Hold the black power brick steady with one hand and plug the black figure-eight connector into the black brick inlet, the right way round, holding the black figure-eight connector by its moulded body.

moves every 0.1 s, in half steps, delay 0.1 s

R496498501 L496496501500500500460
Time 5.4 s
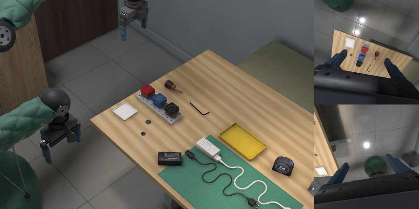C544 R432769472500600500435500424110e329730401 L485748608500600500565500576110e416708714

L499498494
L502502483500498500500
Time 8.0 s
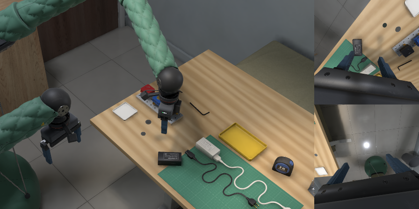C544 R433769473500600500435500424110e329729401 L519789517500600498524502597070e460688623

L512538461500488498500
L509538467498486498500e527546453
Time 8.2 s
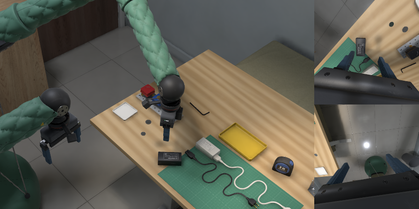C544 R432769472500600500435500424110e329729401 L520793513501600498520502598070e461690618

L507538474498486498500e530556467
L506536480500488498500e525548466
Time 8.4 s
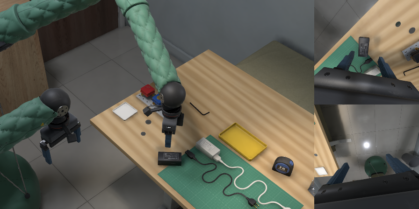C544 R432769472500600500435500424110e329729401 L521798510501600497515502599070e464694616

L504532483500488498500
L501528487500490498500
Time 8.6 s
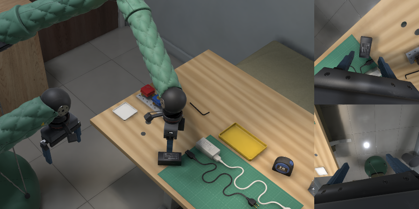C544 R433769473500600500435500424110e329729401 L522802508502600498511502599070e465696613

R496498499 L498524492498490498500
L499520496498492500500
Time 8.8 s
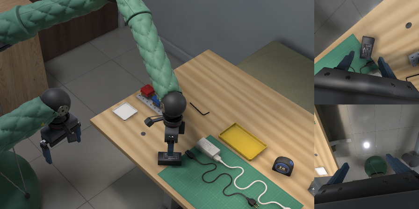C544 R432769472500600500435500424110e329729401 L522805507502600497507503600070e466697612

L500516500500494500500
L498508500500496498500
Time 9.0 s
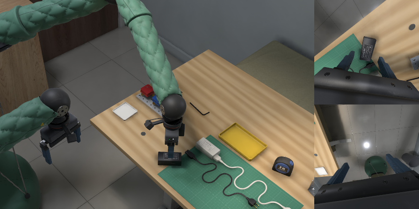C544 R432769472500600500435500424110e329729401 L523807507502600497505503600070e466698611

L498504500
hold
